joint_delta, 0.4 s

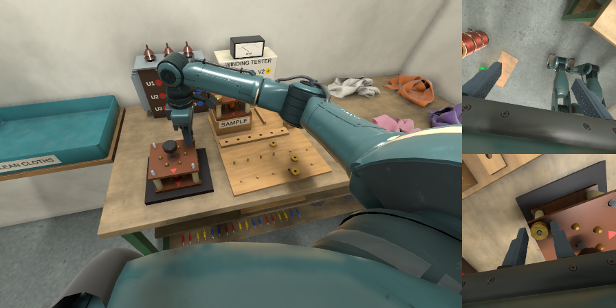R joints 73 26 -70 77 72 -98 162, 544 -146 109, 0 0 -100, -90 43 0, 36. L joints 0 115 17 117 120 -93 32, 332 365 313, 0 0 -100, 0 -100 0, 110. Torso joints 387. Base. Head -30 48. Camera 98 -39 514, 58 -34 -74, -50 -87 0

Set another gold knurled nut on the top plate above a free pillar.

R509536514536517477464505 L500501501500501500500500 B500500500
